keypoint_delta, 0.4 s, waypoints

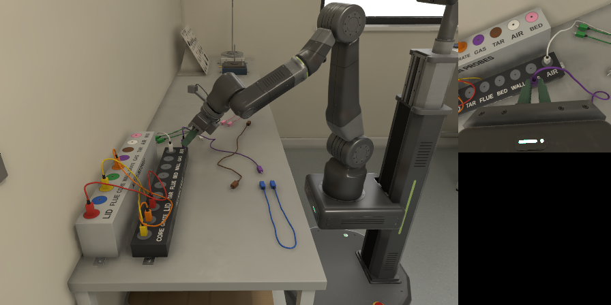R -134 463 961, -61 79 10, 27 9 96, 13. Base. Camera 567, 0 46 89, 100 0 0

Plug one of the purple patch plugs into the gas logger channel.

R465520497483483517472478493 B500500500
